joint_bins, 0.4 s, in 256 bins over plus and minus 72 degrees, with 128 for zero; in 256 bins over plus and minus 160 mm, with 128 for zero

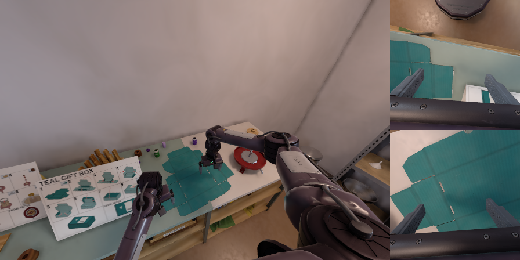R joints 70 47 -90 65 -71 -6 121, 538 -356 101, 0 0 -100, 24 97 0, 110. L joints 14 -6 -37 93 12 -107 25, 444 -22 148, 0 0 -100, 0 100 0, 110. Torso joints 856. Base. Head -27 36. Camera 134 -43 782, 72 -37 -59, -46 -89 0

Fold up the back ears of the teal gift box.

128 128 128 128 128 128 128 255 128 128 128 128 128 128 128 255 128 152 61 134 128 128
